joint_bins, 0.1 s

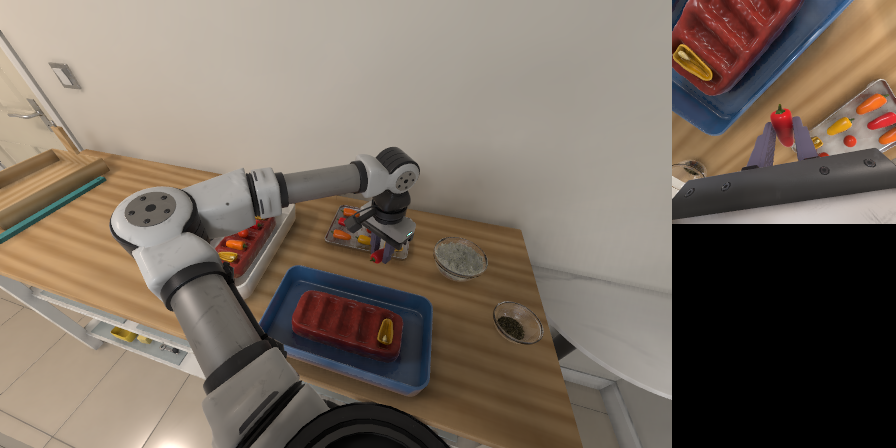R joints -64 102 87 117 78 87 -21, 673 32 86, 1 0 -100, 53 85 0, 25. Torso joints 675. Base. Head 16 43. Camera 250 22 562, 70 20 -68, 27 -96 0

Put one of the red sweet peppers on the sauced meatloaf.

119 131 125 144 126 126 106 54 128 128 128 128 128 128
